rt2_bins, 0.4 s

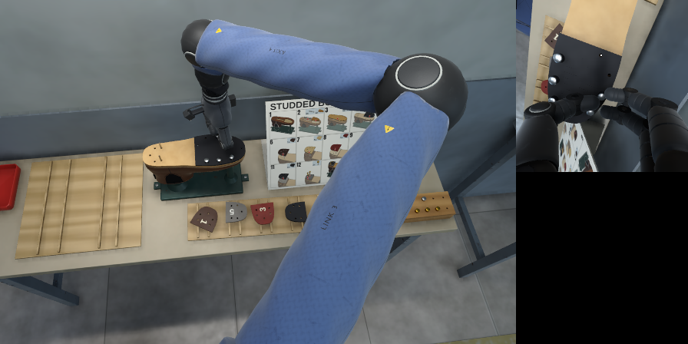R 789 -300 986, 0 0 -100, 96 26 0, 3, tips 0 -15 159, 15 13 160, -15 8 159. Base. Camera 197 -320 1898, 45 -7 -89, -12 -99 2

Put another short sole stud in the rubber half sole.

0 128 128 129 128 128 128 249 128 125 129 128 131 129 128 128 128 128 128 128
